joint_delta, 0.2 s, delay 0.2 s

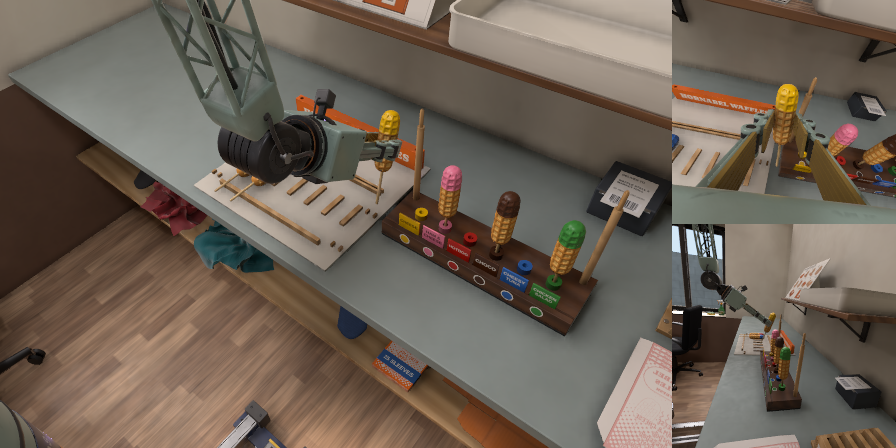R joints 12 41 131 -15 -49 -1, 867 -111 999, 84 2 -55, 5 -100 5, 37. Torso joints 154. Camera 252 -576 1622, 48 47 -74, 65 -76 -7

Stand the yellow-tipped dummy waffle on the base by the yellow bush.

R568580509453254494496
